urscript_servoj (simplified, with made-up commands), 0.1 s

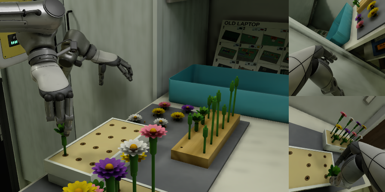R joints 46 88 -46 134 -125 98 -73, 447 -385 144, 0 0 -100, 65 -76 0, 21, tips 14 24 134, 16 75 136, 7 47 72, -11 45 64. L joints -1 7 -44 139 -51 -110 26, 396 206 72, 11 37 -92, -95 -24 -21, 104, tips 9 10 133, 25 -112 135, 6 -113 135, -11 -113 131. Torso joints 714. Base. Camera 769 -1013 459, -19 92 -34, 98 20 -1
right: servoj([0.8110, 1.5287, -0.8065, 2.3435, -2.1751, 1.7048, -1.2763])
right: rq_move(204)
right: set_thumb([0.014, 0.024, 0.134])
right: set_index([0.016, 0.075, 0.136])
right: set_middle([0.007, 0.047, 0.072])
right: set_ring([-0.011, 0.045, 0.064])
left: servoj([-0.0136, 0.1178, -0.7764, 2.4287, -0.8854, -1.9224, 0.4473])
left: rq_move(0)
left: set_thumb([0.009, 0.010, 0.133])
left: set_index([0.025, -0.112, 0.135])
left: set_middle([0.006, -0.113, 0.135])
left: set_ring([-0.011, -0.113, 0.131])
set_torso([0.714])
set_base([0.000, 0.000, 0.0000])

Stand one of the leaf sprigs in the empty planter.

right: servoj([0.7951, 1.5354, -0.8078, 2.3400, -2.1785, 1.6782, -1.2730])
right: rq_move(240)
right: set_thumb([0.011, 0.030, 0.133])
right: set_index([0.016, 0.069, 0.135])
set_base([0.000, 0.000, 0.0002])
